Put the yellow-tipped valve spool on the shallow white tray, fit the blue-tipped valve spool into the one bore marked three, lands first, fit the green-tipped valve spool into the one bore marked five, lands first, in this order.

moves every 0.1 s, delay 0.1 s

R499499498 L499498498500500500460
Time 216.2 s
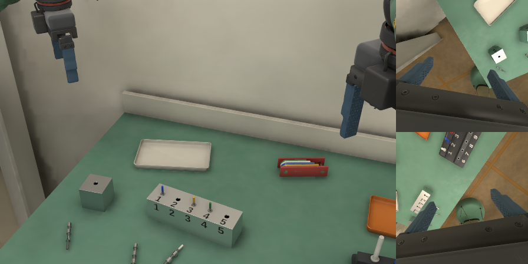C534 R555582359500600500543500410110e532580246 L434605466500600500543500410110e320604472

L503499496500500499460
L508501492501500497460
L517505485502501495460
L526509476504502492460
L534511470504503490463
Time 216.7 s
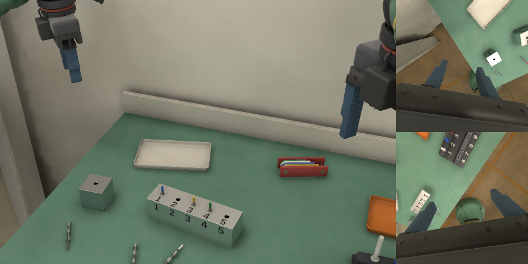C534 R555582359500600500543500410110e532580246 L439607462505600502542499409047e321604472

L539512466504503488500
L540513466505503487500
R499498499 L540513465505503487500e523500503
L540513465505503487500
L541513465505503487500
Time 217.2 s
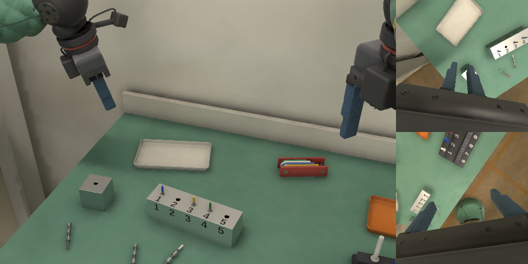C534 R555582359500600500543500410110e532580246 L460615445527596510537499407020e331605473

L541514465504503487500
L541514464504503487500
L541514465505503487500
L541514465505503486500
L540514465505503486500e536508500
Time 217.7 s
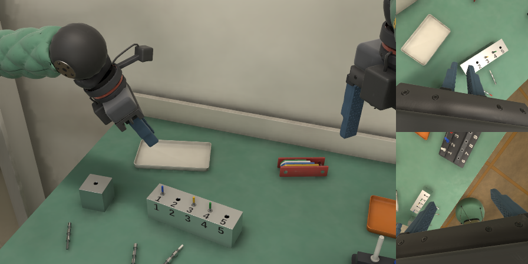C534 R555582359500600500543500410110e532580247 L482623427548586516532499405020e346607475

L539515466505503487500e537507499
L532517472504503489500
L521523480503503491500
L510520490502502493500
L503515495501501496500
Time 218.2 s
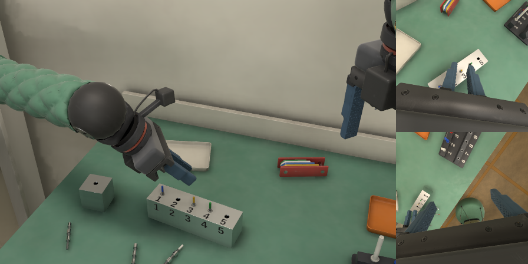C534 R555582359500600500543500410110e532580247 L498634413565574518527500404020e360611475

L501507498501500498500
hold
hold
hold
hold
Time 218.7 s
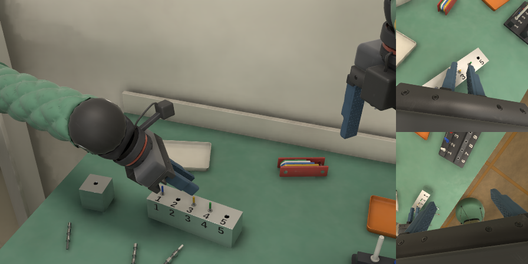C534 R555582359500600500543500410110e532580246 L499637413567572519527500404020e361614475

hold
hold
L498497498
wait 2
L500498499
hold
L500499499
L500504499
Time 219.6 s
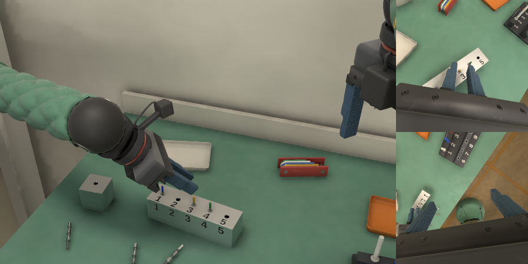C534 R555582359500600500543500410110e532580247 L498637413567572519527500404020e360614475

L500509499
L500516498
L501520498
L500518499
L500511499
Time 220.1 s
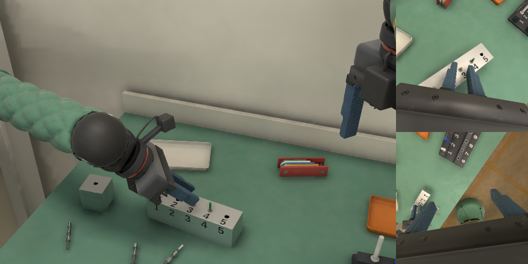C534 R555582359500600500543500410110e532580247 L499645413567572519527500404020e360617475

hold
hold
L499498499500500500480
hold
hold
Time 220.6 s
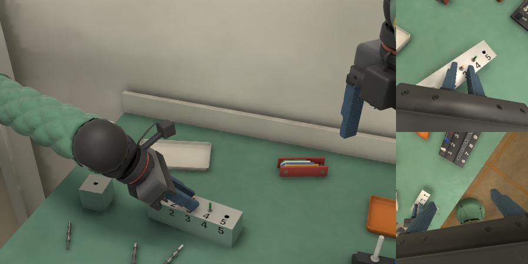C534 R555582359500600500543500410110e532580246 L499647413567572519527500404020e360618474

hold
hold
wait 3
L501498498
hold
hold
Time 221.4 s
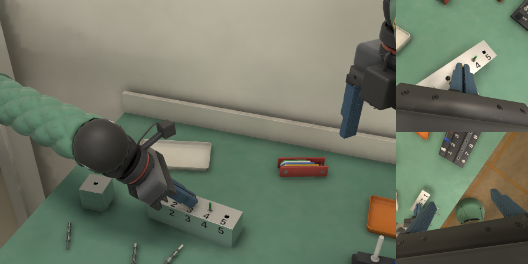C534 R555582359500600500543500410110e532580247 L499647413567572519527500404003e360618474

hold
L500494499
L500489499
L500482498e504492500
L500477498
L500473498
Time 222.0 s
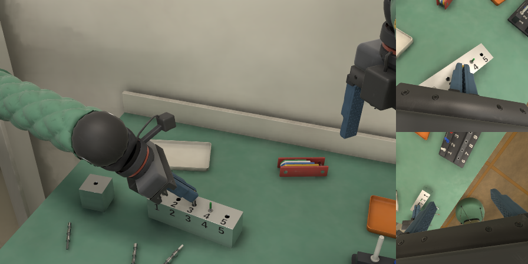C534 R555582359500600500543500410110e532580246 L499642413567572519527500404003e360617474

L500472499
L499470503500501503500
L499471509500502506500
L498479516500503511500
L498490522500504516500
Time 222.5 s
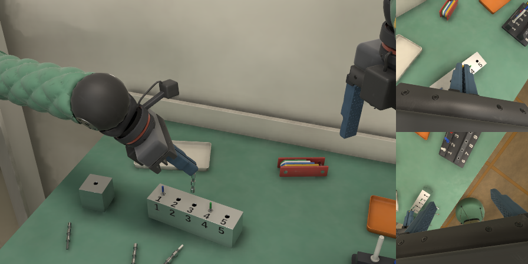C534 R555582359500600500543500410110e532579246 L499628415563576517525502403003e362611474

L498498525500505518500
L497501525500505518500e513493498
L496503525500505518500e516492497
L497502524500505518500e519495497
L497503523500505518500e520496497
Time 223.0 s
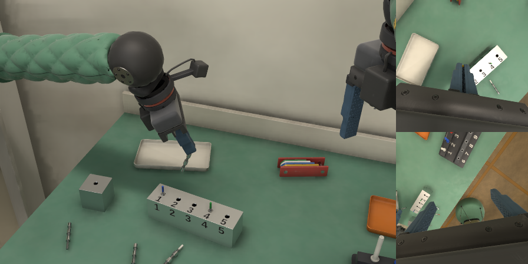C534 R555582359500600500543500410110e532580246 L498628429536593512514508401003e366606474

L497503524500505518500e520496497
L497503525501505518500
L496504524501505519500
L496504524500505518500
L496504524500505518500
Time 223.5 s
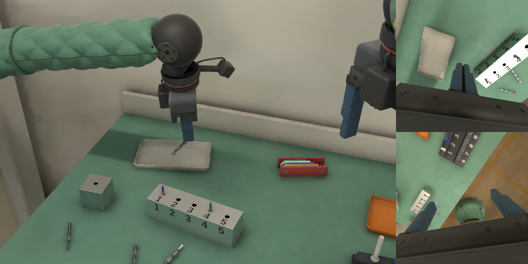C534 R555582359500600500543500410110e532579246 L496631443504599510501510400003e374603472

L496504524501505518500e525489493
L496504523501505518500e525481492
L496504522500505518500e523483492
L496507521500505517500e526483491
L496512519501505518500e527481489
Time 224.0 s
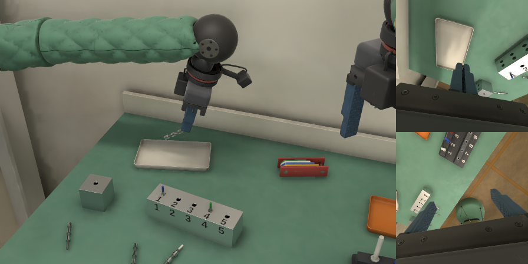C534 R555581359500600500543500410110e532579246 L494635456472595510489507401003e384596469

L497515517501505518500e532472485
L498518513501505517500e534472483
L498520509500505516500e535478482
L498522505500504514500e535487483
L499521502501503511500e533494485
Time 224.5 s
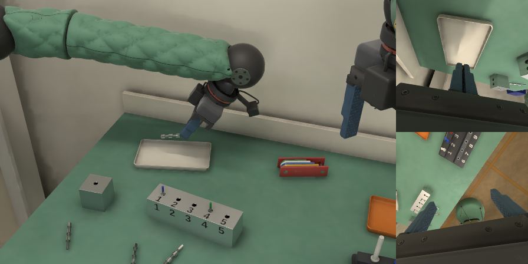C534 R555582359500600500543500410110e532579246 L493645464444582514478502402003e396582463

L500515500501502507500e526500489
L500508498500502505500e520502491
L499503498
hold
L499498499
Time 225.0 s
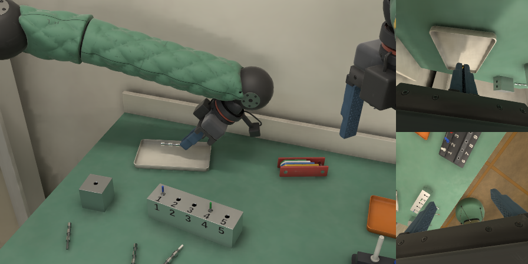C534 R555582359500600500543500410110e532579246 L493652464436575516475500403003e404579459

hold
L500499499
L500502498
L500506498
L499510499
L499511499
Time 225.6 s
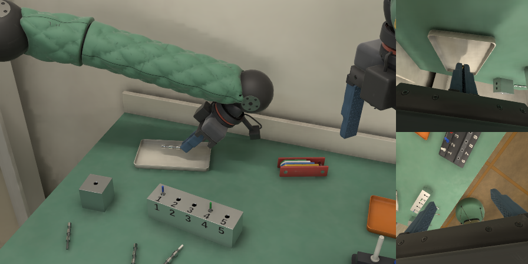C534 R555582359500600500543500410110e532579246 L493654464436575516475500403003e404580459

L499509499
L499507499500500500517
hold
hold
hold
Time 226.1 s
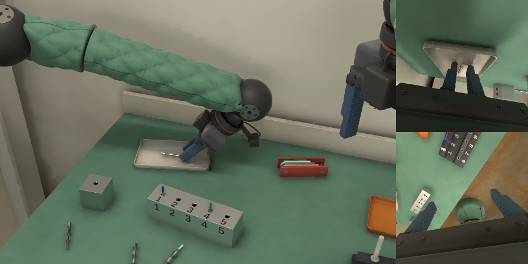C534 R555582359500600500543500410110e532579246 L493659465436575516475500403020e405582459

hold
hold
L500492498500499499500
L500485497501498498500e505498497
L498472495501496496500e500492498
L497462491500495494500e494488499
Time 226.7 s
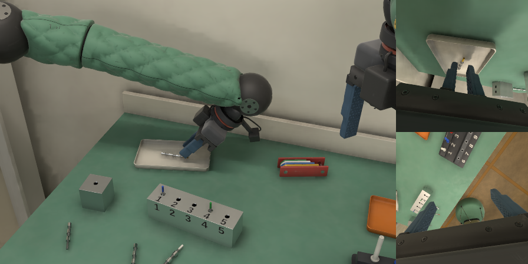C534 R555582359500600500543500410110e532579246 L493655464438577516477501403020e404581459

L496459484501492490500e488486501
L495463478501489488500
L494472473501488487500
L494482470501488487500
L494489467501488486500
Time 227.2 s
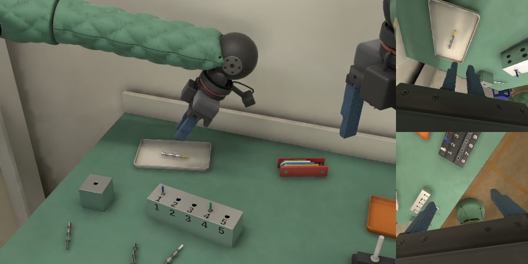C534 R555582359500600500543500410110e532579246 L491638454453588508495506400020e392573462

L493492467500488486500e482501506
L492495466500488486500e481502506
L493495466501488486500e483502505
L493495466501488486500e483503505
L493495466500488486500e483503505
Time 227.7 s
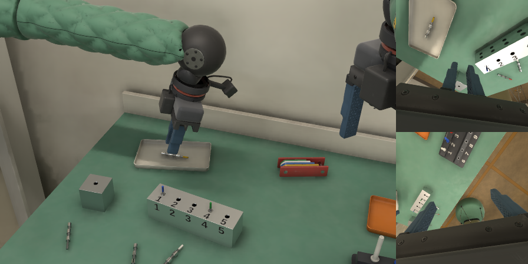C534 R555582359500600500543500410110e532579246 L487635437476597502518506402020e379572465

L493496466500488486500e485503504
L494497468501489487500
L495505475501491490500
L496512482500494492500
L498513490499497496500
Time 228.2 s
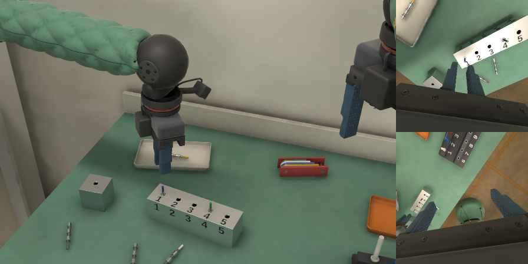C534 R555582359500600500543500410110e532579246 L484635422498600501537502407020e368573468

L499510496
L500505499500500500500
hold
hold
hold
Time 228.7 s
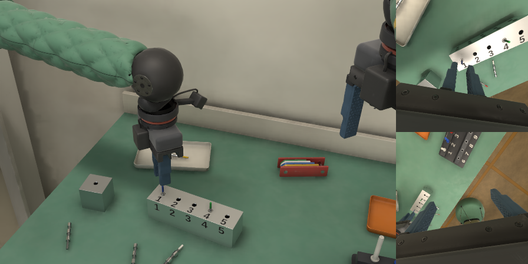C534 R555582359500600500543500410110e532579246 L484640420500600500539500408020e367575468

L499503499
L499508499
L499515499
L500518499e509506500
L500515499
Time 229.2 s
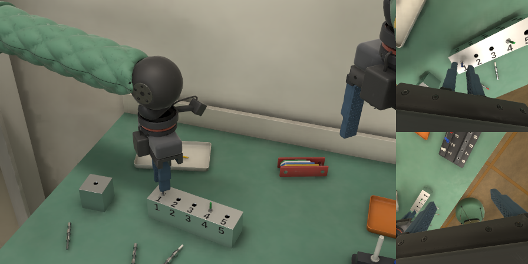C534 R555582359500600500543500410110e532579246 L484645420500600500539500408020e368577469

L499507498
L499503498
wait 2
L500498499500500500480
hold
L499498499
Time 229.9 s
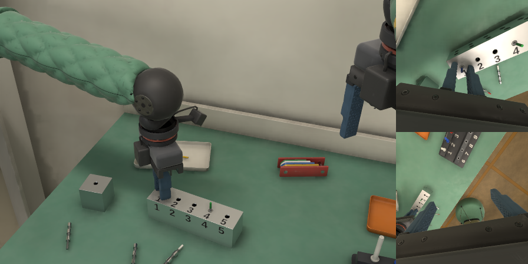C534 R555582359500600500543500410110e532579246 L484649420500600500539500408020e368578469

hold
hold
hold
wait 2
L499494499
L499488499
